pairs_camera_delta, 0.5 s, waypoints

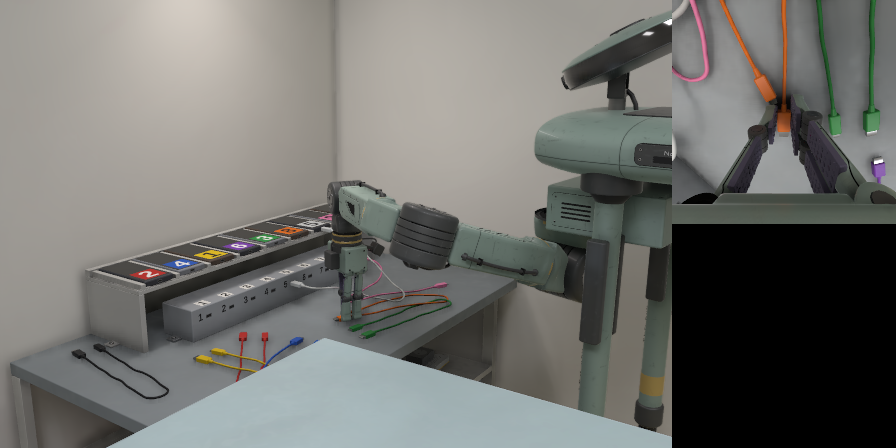R 26 184 1578, 2 97 23, 45 20 -87, 15. Base. Camera 570, -2 -97 -23

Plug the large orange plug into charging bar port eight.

position x=+0 y=-28 z=-4 rotation rx=+0.0 ry=+1.0 rz=+0.2 grip=-15 | base forward=+0 left=+0 turn_left=+0.0
